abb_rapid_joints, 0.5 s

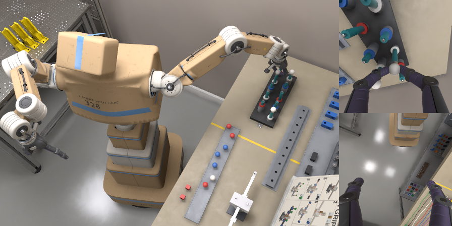R joints 157 -11 -147 66 -65 85 60, 387 -131 1257, 0 0 -100, 0 100 0, 126, tips 0 -74 146, 0 74 147. L joints 47 134 -130 67 -22 36 96, -268 752 977, -20 17 -97, -63 -77 0, 17, tips 0 15 146, 0 -18 146. Torso joints 516. Base. Camera 778 477 2365, -48 -14 -87, -14 99 -8
T_ROB_R: MoveAbsJ [157.0,-10.7,-146.6,66.5,-64.7,84.9,60.0], vmax, fine, tool0;
T_ROB_R: g_MoveTo 126.1;
T_ROB_R: Set_thumb [0.0,-74.4,146.1];
T_ROB_R: Set_index [0.0,73.7,146.7];
T_ROB_L: MoveAbsJ [46.6,133.7,-130.4,67.2,-22.0,35.7,96.3], vmax, fine, tool0;
T_ROB_L: g_MoveTo 17.1;
T_ROB_L: Set_thumb [0.0,15.4,145.7];
T_ROB_L: Set_index [0.0,-18.3,146.0];
Set_torso [516.2];
Set_base [0.0,0.0,0.0];

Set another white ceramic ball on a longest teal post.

T_ROB_R: Set_index [0.0,73.6,146.8];
T_ROB_L: MoveAbsJ [46.3,133.9,-130.1,67.4,-22.0,35.7,96.3], vmax, fine, tool0;
T_ROB_L: g_MoveTo 23.3;
T_ROB_L: Set_thumb [0.0,19.9,145.9];
T_ROB_L: Set_index [0.0,-21.9,146.1];
